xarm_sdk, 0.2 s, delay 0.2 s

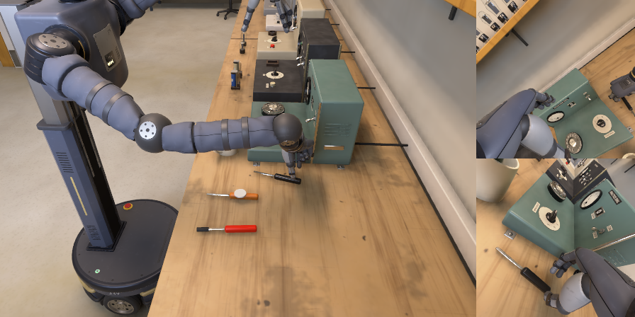R 700 -246 47, 16 -4 -99, 23 97 0, 33, tips 15 23 124, 24 71 125, 6 71 125, -10 40 66, -21 39 59. L 603 -38 380, 0 0 -100, -100 0 0, 96, tips 15 12 123, 21 -106 124, 4 -106 125, -13 -107 122, -28 -104 102. Camera 606 -1004 655, -7 79 -60, 100 8 -1
right.set_servo_cartesian([700.4, -245.9, 47.3, 179.9, 9.7, 166.9])
right.set_gripper_position(289)
right.move_thumb(15.2, 23.3, 124.4)
right.move_index(23.8, 70.7, 125.0)
right.move_middle(6.2, 71.1, 125.0)
right.move_ring(-9.9, 40.0, 65.7)
right.move_little(-21.3, 39.2, 59.3)
left.set_servo_cartesian([603.0, -38.0, 379.9, 180.0, 0.0, -89.9])
left.set_gripper_position(850)
left.move_thumb(15.0, 12.0, 123.1)
left.move_index(21.1, -105.6, 124.2)
left.move_middle(4.0, -106.2, 125.3)
left.move_ring(-12.6, -106.9, 121.5)
left.move_little(-28.2, -104.4, 102.2)

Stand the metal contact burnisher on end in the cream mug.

right.set_servo_cartesian([699.4, -247.7, 33.3, 179.8, 9.8, 164.9])
right.set_gripper_position(252)
right.move_thumb(15.2, 27.3, 124.4)
right.move_index(23.8, 67.7, 125.0)
right.move_middle(6.2, 67.1, 125.0)
right.move_ring(-10.0, 39.9, 65.8)
right.move_little(-21.0, 39.3, 59.3)
left.set_servo_cartesian([602.6, -38.5, 380.0, 180.0, 0.0, -90.0])
